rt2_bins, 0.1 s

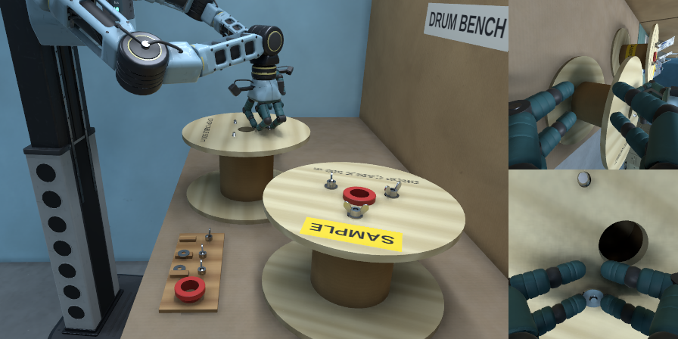R 501 -106 982, 0 0 -100, -55 84 0, 12, tips 19 -14 109, 19 14 109, -19 14 109, -19 -15 109. L 521 152 1005, 32 -78 -54, 10 -54 84, 38, tips 19 27 131, 19 -27 131, -19 -27 131, -19 27 131. Base. Camera 571 -1084 1299, -9 91 -40, 100 10 0

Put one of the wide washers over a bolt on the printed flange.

0 128 128 128 128 128 128 228 128 128 128 128 128 128 128 128 128 128 128 128 128 128 128 128 128 128 168 128 128 128 128 128 128 128 128 128 128 128 128 128 128 128
